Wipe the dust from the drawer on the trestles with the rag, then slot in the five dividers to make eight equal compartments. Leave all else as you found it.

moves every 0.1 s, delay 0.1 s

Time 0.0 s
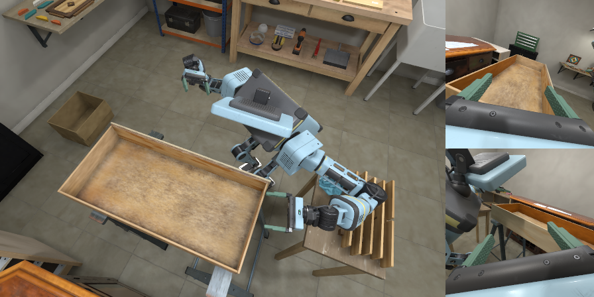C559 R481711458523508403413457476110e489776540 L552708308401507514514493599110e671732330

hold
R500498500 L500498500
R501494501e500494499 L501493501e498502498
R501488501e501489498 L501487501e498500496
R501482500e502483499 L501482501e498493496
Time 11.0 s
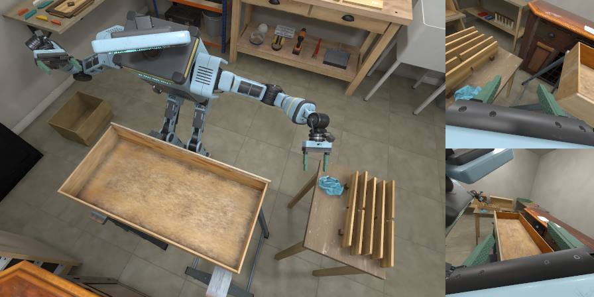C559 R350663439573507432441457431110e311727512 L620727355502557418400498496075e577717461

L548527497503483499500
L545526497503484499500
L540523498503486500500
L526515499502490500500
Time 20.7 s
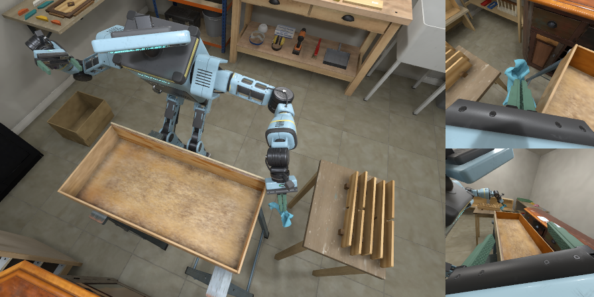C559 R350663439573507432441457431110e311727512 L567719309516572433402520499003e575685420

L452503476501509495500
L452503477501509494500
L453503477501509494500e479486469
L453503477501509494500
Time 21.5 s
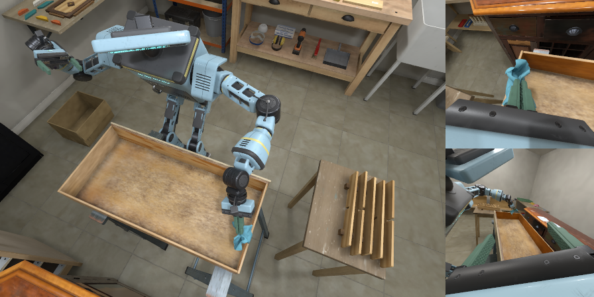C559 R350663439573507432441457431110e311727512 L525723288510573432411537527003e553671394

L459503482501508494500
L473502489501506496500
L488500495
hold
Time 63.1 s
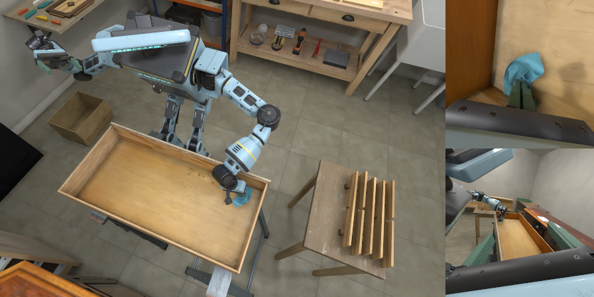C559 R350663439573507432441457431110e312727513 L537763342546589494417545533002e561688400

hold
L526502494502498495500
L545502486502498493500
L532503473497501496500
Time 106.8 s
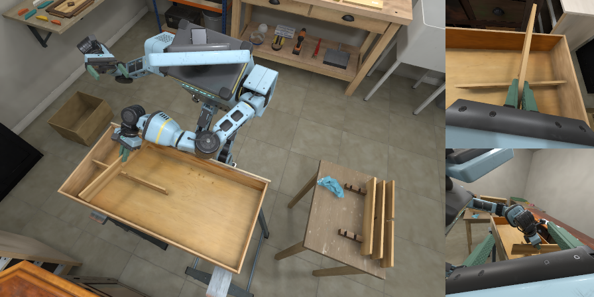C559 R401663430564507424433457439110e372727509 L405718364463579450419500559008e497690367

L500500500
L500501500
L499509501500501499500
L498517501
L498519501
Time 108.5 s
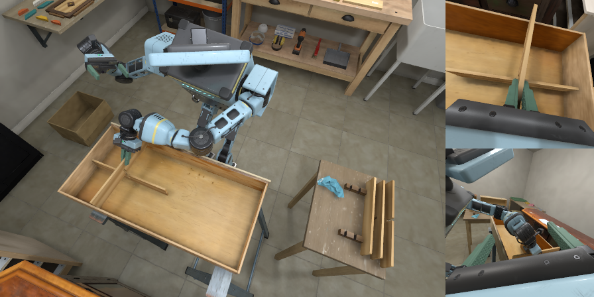C559 R401663430564507424433457439110e372727509 L403730366475580445409501541008e490692373

L500500496
hold
hold
hold
L503504498498497501500
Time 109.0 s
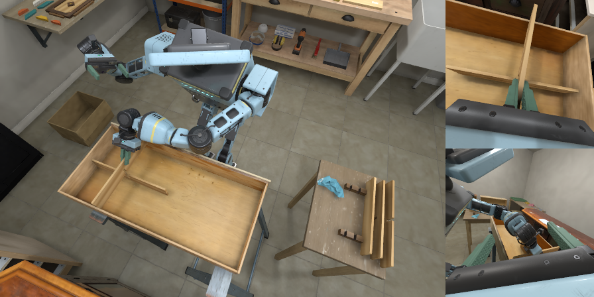C559 R401663430564507424433457439110e372727509 L403730366476580444408501540008e490692374

L505508500498496502500
L504510501
L501511501
L500515501
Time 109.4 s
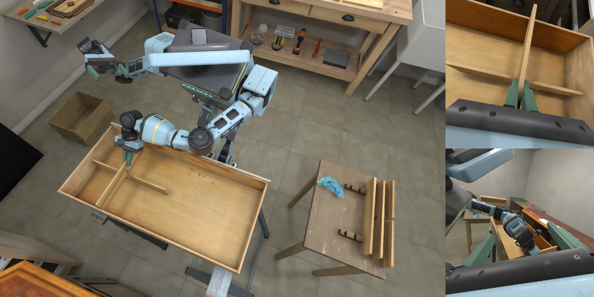C559 R401663430564507424433457439110e372727508 L404734366477578442407500537008e490695374

L500519501
L500523500
L500525500
L500525500
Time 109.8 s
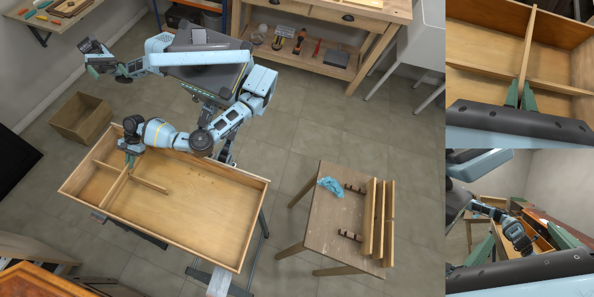C559 R401663430564507424433457439110e372727509 L404743366477578442407500537009e491700374

L500524501
L500528500
L500526500
L500524499
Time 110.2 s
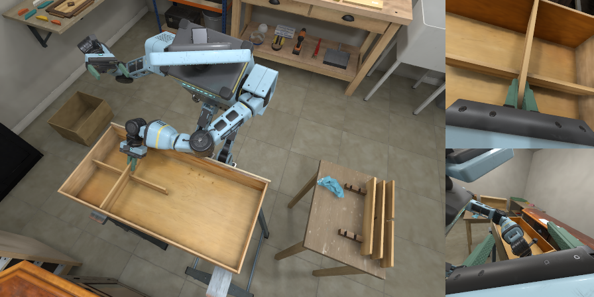C559 R401663431564507424433457439110e372727509 L405747367476577441407500537009e491702375

L499523499
L499520498
L499516498
hold
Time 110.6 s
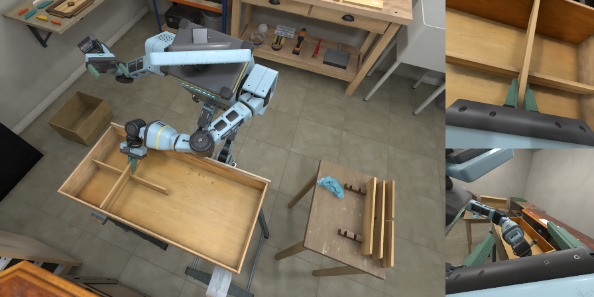C559 R401663431564507424433457439110e372727509 L405748367477579443407499537009e491702375

hold
hold
L499509498499500500500
L500504500500500500500
L500502501502500499500
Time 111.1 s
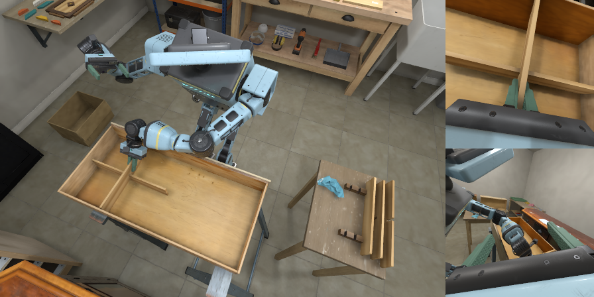C559 R401663430564507424433457439110e372727509 L405748367477579443407500537009e491702375

L499501502505501498500
L499501503508501497500
L498502504508502497500
L498505504506502498500
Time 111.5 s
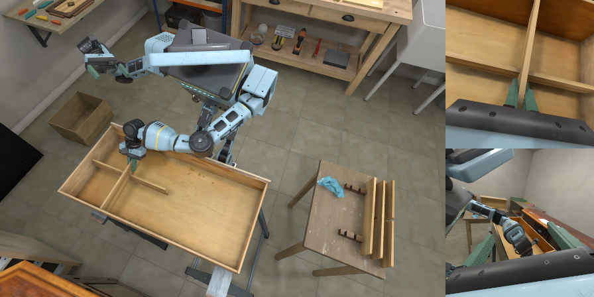C559 R401663430564507424433457439110e372727508 L405748367480584449407500537009e491702375

L498508504505501499500
L498510503
L498512503
hold
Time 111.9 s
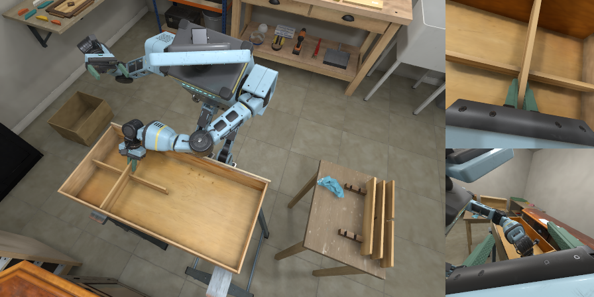C559 R401663431564507424433457439110e372727508 L405749368480585451407500537009e490702376

hold
L498505502
L497499502
L497498502
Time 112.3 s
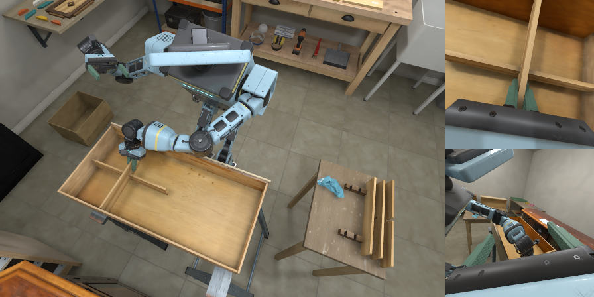C559 R401663430564507424433457439110e372727509 L405749368481585452407500537009e490702376

hold
L499498501
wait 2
L500501500
L499503500
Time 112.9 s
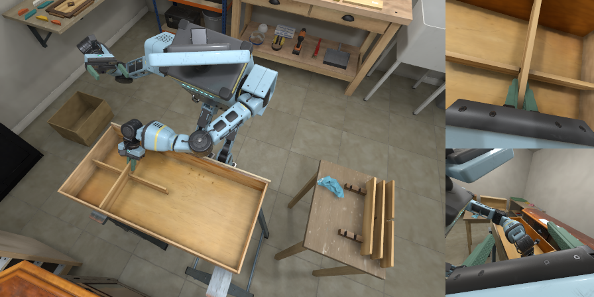C559 R400663430564507424433457439110e372727509 L404748368480586453407500538009e490702376

L499505500
L500506500
L500507500
L500507500
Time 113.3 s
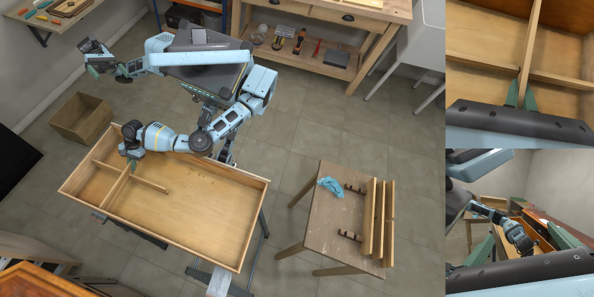C559 R401663430564507424433457439110e372727509 L404750368480586452407500538009e490703376

L500506500
L500506500
L500506500
L500506500
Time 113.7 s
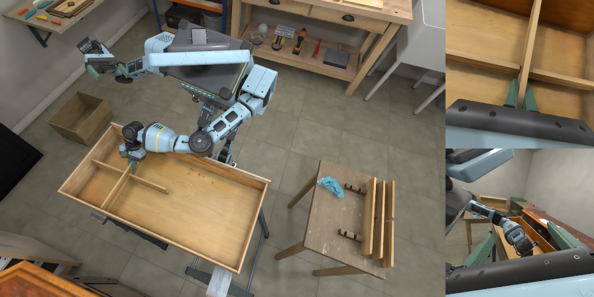C559 R401663430564507424433457439110e372727509 L404753368480586452407500538009e490704376

L500506500
L500506501
L500506501
L500506500
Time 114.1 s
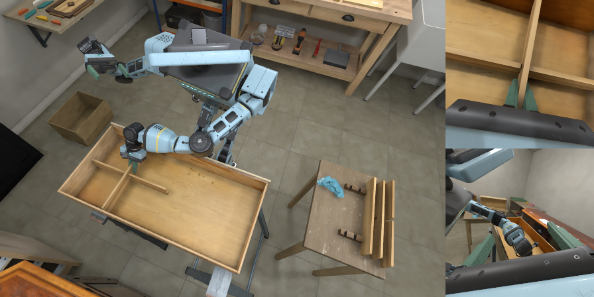C559 R401663430564507424433457439110e372727509 L404755368480586453407499538009e490705377

L500506500
L500506500
L499506500
L499505500
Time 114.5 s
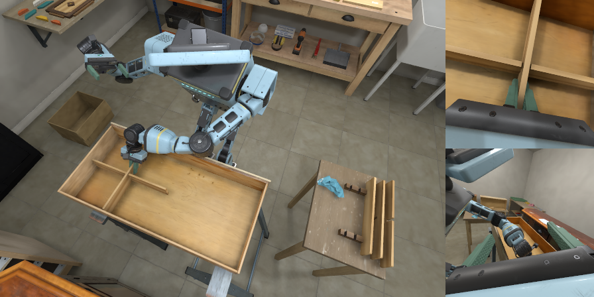C559 R401663430564507424433457439110e372727509 L404757368480586453407500538009e490706377

L500505501
L500506501
L500505501
L500504501
L500503501
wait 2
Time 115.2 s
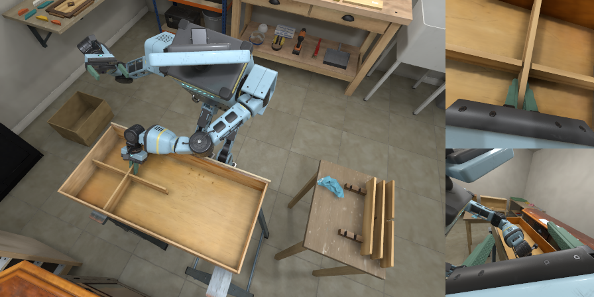C559 R401663430564507424433457439110e372727508 L404758368480586453407500538009e490706377

L500500500
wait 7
L500500500500500500525
hold
hold
hold
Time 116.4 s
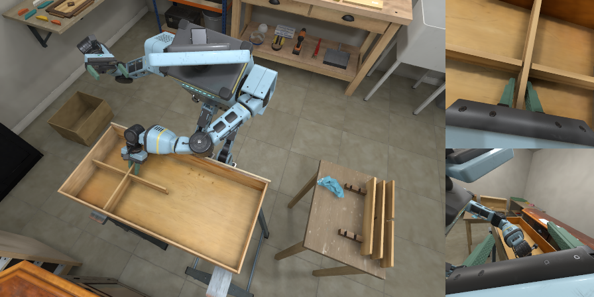C559 R401663430564507424433457439110e372727509 L404758368480586453407500538034e490706377

L500495500
L500477500
L500458500
L500449500
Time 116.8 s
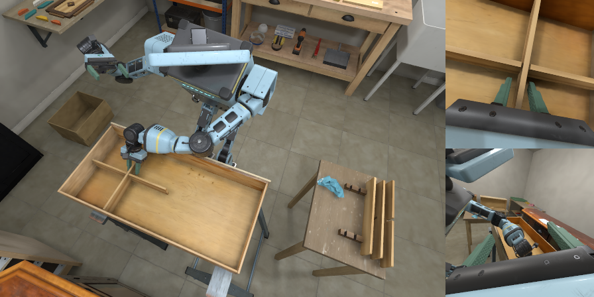C559 R400663430564507424433457439110e372727509 L404751368480586453407499538034e490701376

L503449499
L514453495499501500500
L526462489
L537478482498500501500
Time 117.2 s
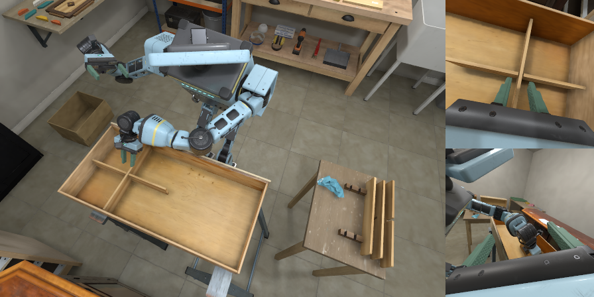C559 R400663430564507424433457439110e372727509 L408730367480585452408500539034e494692369

L545492478498500501500
L548500478498501501500e547499467
L549502478e547494471
L549503477498500500500e549496475
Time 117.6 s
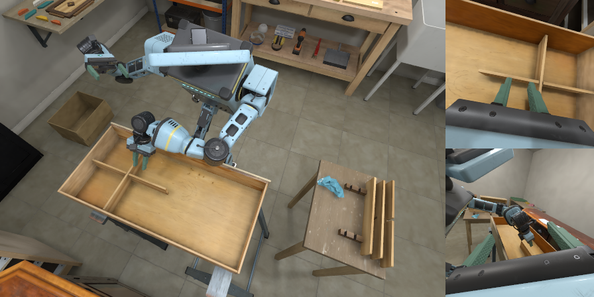C559 R400663430564507424433457439110e372727508 L427726357477583450408499540034e514691355

L548504476498500501500
L547504476
L547503475499501500500
L546502474498501500500
